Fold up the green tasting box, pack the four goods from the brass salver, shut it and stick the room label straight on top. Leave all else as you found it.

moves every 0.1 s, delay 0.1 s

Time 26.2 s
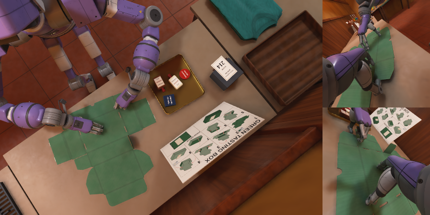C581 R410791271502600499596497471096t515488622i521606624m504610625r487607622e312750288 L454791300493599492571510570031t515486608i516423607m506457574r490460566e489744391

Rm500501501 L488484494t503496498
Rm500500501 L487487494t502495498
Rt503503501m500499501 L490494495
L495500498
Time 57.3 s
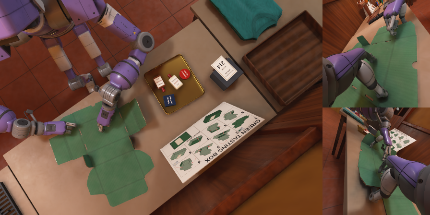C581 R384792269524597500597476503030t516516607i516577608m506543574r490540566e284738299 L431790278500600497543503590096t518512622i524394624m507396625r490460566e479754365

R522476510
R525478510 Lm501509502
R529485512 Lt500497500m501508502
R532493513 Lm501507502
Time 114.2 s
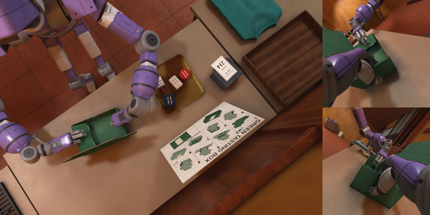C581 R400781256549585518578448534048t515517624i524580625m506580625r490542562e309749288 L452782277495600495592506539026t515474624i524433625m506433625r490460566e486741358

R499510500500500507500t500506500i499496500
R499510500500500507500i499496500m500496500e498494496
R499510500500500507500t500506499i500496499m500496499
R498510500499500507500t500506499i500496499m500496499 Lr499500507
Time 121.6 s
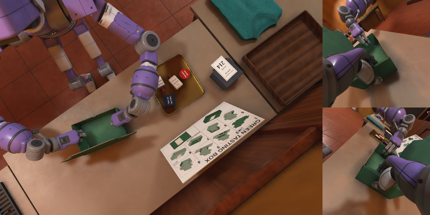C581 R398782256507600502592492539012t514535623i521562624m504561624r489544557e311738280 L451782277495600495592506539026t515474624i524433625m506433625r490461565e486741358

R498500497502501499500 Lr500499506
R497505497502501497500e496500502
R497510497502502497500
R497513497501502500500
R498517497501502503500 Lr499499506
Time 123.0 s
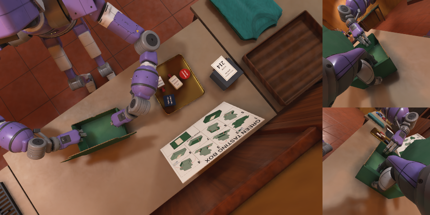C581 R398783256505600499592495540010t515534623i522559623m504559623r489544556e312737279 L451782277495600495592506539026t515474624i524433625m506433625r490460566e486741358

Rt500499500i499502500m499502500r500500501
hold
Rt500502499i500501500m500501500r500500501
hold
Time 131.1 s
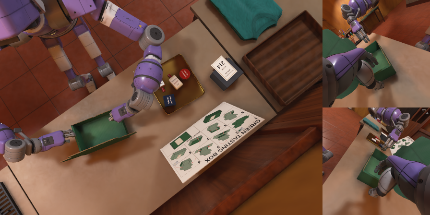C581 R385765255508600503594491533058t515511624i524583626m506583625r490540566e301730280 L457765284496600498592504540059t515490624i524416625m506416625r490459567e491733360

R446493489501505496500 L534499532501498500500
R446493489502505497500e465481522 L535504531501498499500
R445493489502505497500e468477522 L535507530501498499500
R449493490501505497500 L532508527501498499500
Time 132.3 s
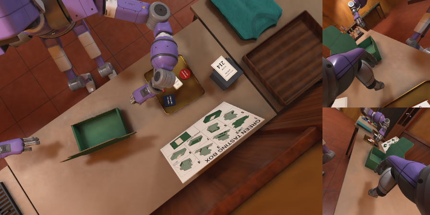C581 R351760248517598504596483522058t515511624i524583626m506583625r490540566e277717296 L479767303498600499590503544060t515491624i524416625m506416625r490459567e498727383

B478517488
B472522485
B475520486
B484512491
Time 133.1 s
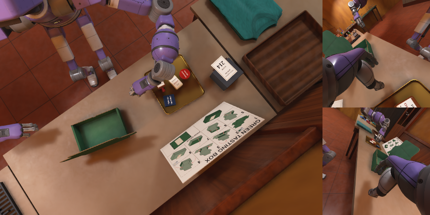C581 R348760263517598503597483517058t515511624i524583626m506583625r490540566e277717315 L478767312498600499592502540060t515491624i524416625m506416625r490459567e501727392

hold
hold
hold
L513505510500499500500
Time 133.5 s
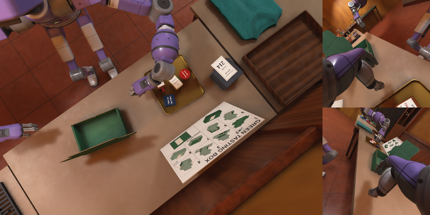C581 R348760263517598503597483518058t515511624i524583626m506583625r490540566e277717314 L478767312498600499592503540060t515491624i524416625m506416625r490459567e501727392

L527510519501497499500
L533512524501497499500
L532512523501497499500
L533512523500497499500
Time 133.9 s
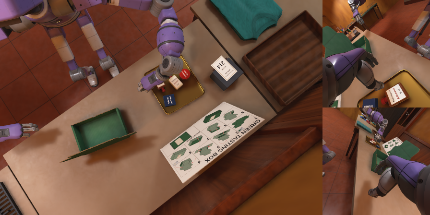C581 R348760263517598503597483518058t515511624i524583626m506583625r490540566e277717314 L489771320499600500590501543060t515491624i524416625m506416625r490459567e502725398

L530511522500497499500
L519507514
L507502505
hold
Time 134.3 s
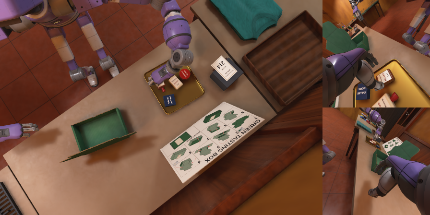C581 R348760263517598503597483518058t515511624i524583626m506583625r490540566e277717314 L499774327499600500589501546060t515491624i524416625m506416625r490459567e502722405

hold
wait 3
L500500499
hold
hold
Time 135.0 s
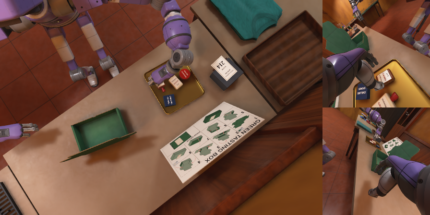C581 R348760263517598503597483518058t515511624i524583626m506583625r490540566e277717314 L499774327500600500589500546060t515491624i524416625m506416625r490459567e502722405

hold
L499513499
L499526499
L500527499
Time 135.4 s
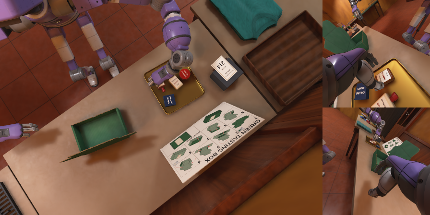C581 R348760263517598503597483518058t515511624i524583626m506583625r490540566e277717314 L499778327500600500589500546060t515491624i524416625m506416625r490459567e502723405

L500522500
L500520500
L500518500e499504498
L500511500
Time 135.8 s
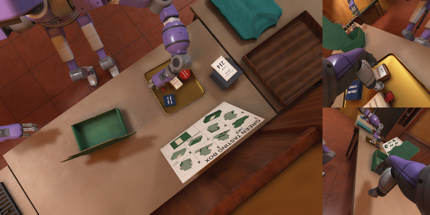C581 R348760263517598503597483518058t515511624i524583626m506583625r490540566e277717314 L499788327499600500589501546060t515491624i524416625m506416625r490459567e501728403

hold
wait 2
Lt500493500i500506500m500505500
L500501500t500487500i500512500m500511500
Lt500487500i500512500m500512500
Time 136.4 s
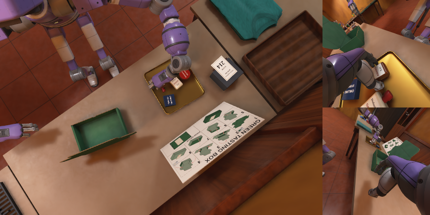C581 R348760263517598503597483518058t515511624i524583626m506583625r490540566e277717314 L499789327500600500589500546057t515489624i524417625m506417625r490459567e501728403

Lt500499500i500501500m500501500
Lt501495499i499500500m500500499r500500498
Lt501487497i499504499m500503498r500500497
Lt501484497i499507499m500506498r500500497
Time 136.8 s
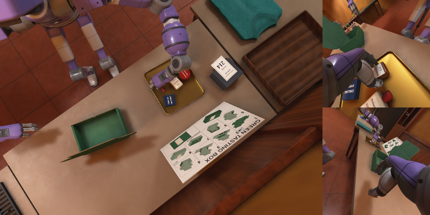C581 R348760263517598503597483518058t515511624i524583626m506583625r490540566e277717314 L499790327500600500589500546044t515483624i524424625m506423625r490459566e501728403

Lt501486498r500500497
Lt501484497i499510498m500509498r500500497
Lr500500497
Lr500500497
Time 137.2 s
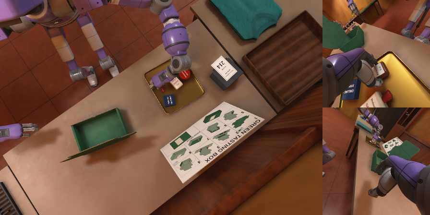C581 R348760263517598503597483518058t515511624i524583626m506583625r490540566e277717314 L499790327500600500589500546041t515480624i524424625m506424624r490459562e501728403

Lr500500497
hold
Lr500499498
L500494500
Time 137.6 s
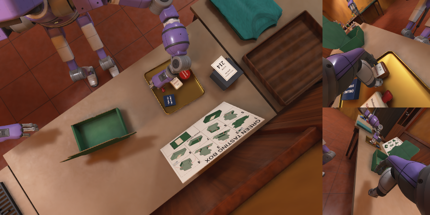C581 R348760263517598503597483518058t515511624i524583626m506583625r490540566e277717314 L499790327500600500589500546041t515480624i524424625m507424624r490459558e501728403

L500484500
L498472498500498500500m499508499r499499499
L493463495500496500500
L486464490500492500500
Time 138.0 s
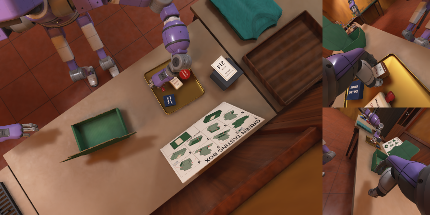C581 R348760263517599503597483518058t515511624i524583626m506583625r490540566e277717314 L499783326500600500588500547041t515480624i524425625m506424625r490458557e501726404

L476475482500486500500
L471486478501482500500
L468490475500481500500
L468491475499481500500
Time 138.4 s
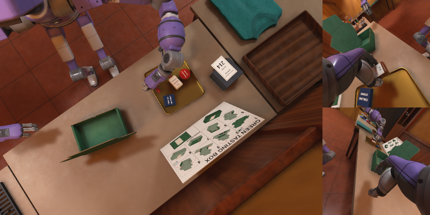C581 R348760263517599503597483518058t515511624i524583626m506583625r490540566e277717314 L490772320500600501578499563041t515480624i523424625m506424625r489457556e502723405

L469492475500481501500
L470492474500481501500e499505484
L471492473500481500500
L470491473500480500500
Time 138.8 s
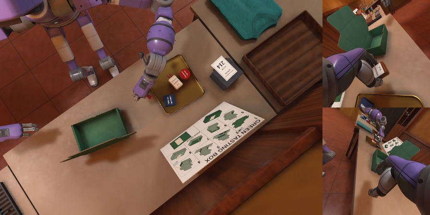C581 R348760263517599503597483518058t515511624i524583626m506583625r490540566e277717314 L476769309500600501558499582041t515480624i523425625m506424625r489457556e502725400

L471492475500480500500
L472492476499481500500
L472492477499481500500
L472493478500481500500
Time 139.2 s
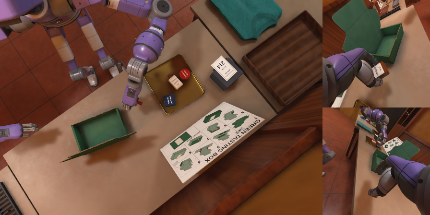C581 R348760263517599503597483518058t515511624i524583626m506583625r490540566e277717314 L464765298500600501532499595041t515480624i523425625m506424625r489457556e500730388

L472494478500480500500t500484497i500509499r500499499
L472496478500481500500
L472497476499481500500
L472500474499481500500
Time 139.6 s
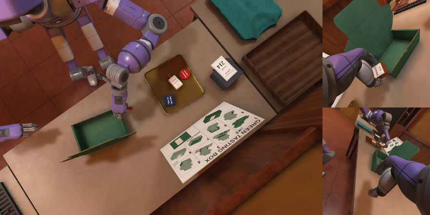C581 R348760263517599503597483518058t515511624i524583626m506583625r490540566e277717314 L452763288500600501504499600041t514481624i524425625m506424625r489457556e493736372

L470501471500480500500
L469504468500481500500e466505455
L469505466500481500500e463502457
L476505473500485500500
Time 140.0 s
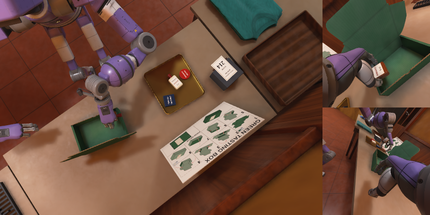C581 R348760263517599503597483518058t515511624i524583626m506583625r490540566e277717314 L439763276500600501475499597041t514481624i524425625m506424625r489456555e480740354

L487502487
L498500498499499499500
hold
hold
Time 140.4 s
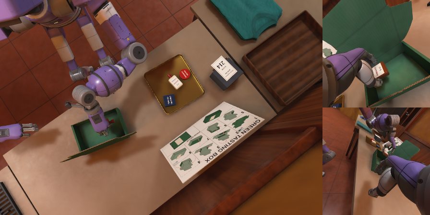C581 R348760263517599503597483518058t515511624i524583626m506583625r490540566e277717314 L433764269500600500462500593041t514481624i524425625m506424625r489456555e471740345

L501517501
L501532503
L501537504500499501500
L500535503
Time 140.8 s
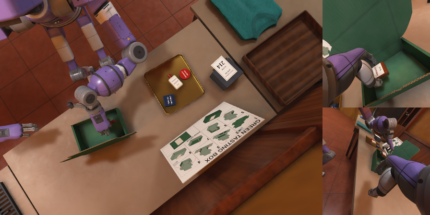C581 R348760263517598503597483518058t515511624i524583626m506583625r490540566e277717314 L433771270501600500463500593041t514481624i524425625m506424625r489456555e472743348

L500533502e499511509
L500529501e499508507
L500522500
L500515500
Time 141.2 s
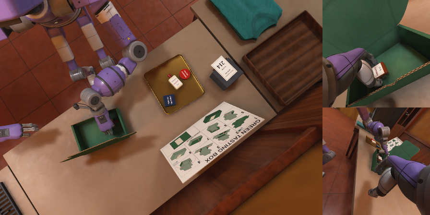C581 R348760263517598503597483518058t515511624i524583626m506583625r490540566e277717314 L433786270500600500462500592041t514481624i524425625m506424625r489456555e471748352

L500508500
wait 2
Lt502487498i499507499m500507498
Lt501496500i500502500m500502500
Lt500501500i500499500m500499500
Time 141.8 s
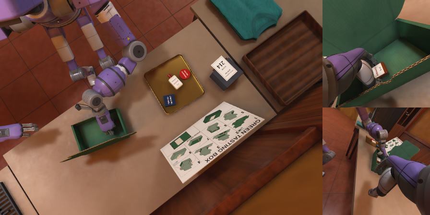C581 R348760263517598503597483518058t515511624i524583626m506583625r490540566e277717314 L433790270500600500462500592042t514481624i524425625m506425625r489456555e470750353

Lt500501500i500499500m500498500
Lt500501500i500498500m500498500
Lt500502500i500498500m500498500
Lt500502500i500497500m500498500
Lt500502500i500498500r500501501
L500498500r500501502
L499490500t500501500
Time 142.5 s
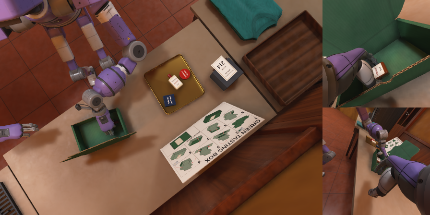C581 R348760263517598503597483518058t515511624i524583626m506583625r490540566e277717314 L433790270500600500462500592049t514485624i524421625m506421625r489457556e470750353

L499478500r500501504
L499464498t501501500r500501505
L501454497r501502506e505480486
L506452503501503500500r501501505
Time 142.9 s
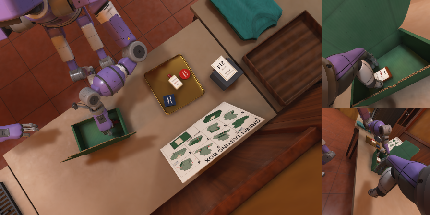C581 R348760263517598503597483518058t515511624i524583626m506583625r490540566e277717314 L433778270500600500462500592050t515486624i524421625m506421625r489459561e471747351

L516458510501507499500
L527471521501512499500r500500502
L536485529501516500500
L540494531502517500500
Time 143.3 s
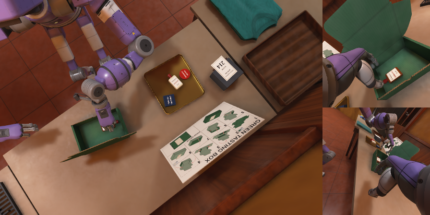C581 R348760263517598503597483518058t515511624i524583626m506583625r490540566e277717314 L441763276501600501475500597051t515486624i524421625m506421625r490460565e479739352

L542497530502517500500
L544500528502517500500e531484549
L547503526502518500500
L546505523502517500500
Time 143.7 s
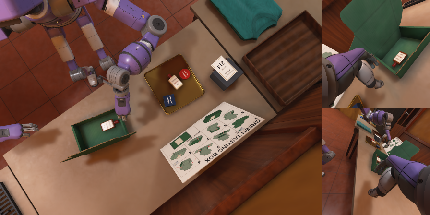C581 R348760263517598503597483518058t515511624i524583626m506583625r490540566e277717314 L460762289502600503500497600051t515486624i524421625m506421625r490460566e494734372

L547507523501517500500
L546509523501517500500
L547510524501517500500
L544509524502517500500
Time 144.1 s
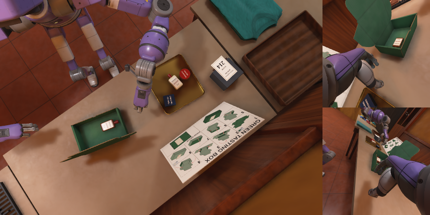C581 R348760263517598503597483518058t515511624i524583626m506583625r490540566e277717314 L480765299503600504526496597051t515486624i524421625m506421625r490460566e501728390

L545510526502518500500
L544510526501518500500
L545510526501519499500
L544509526502519499500
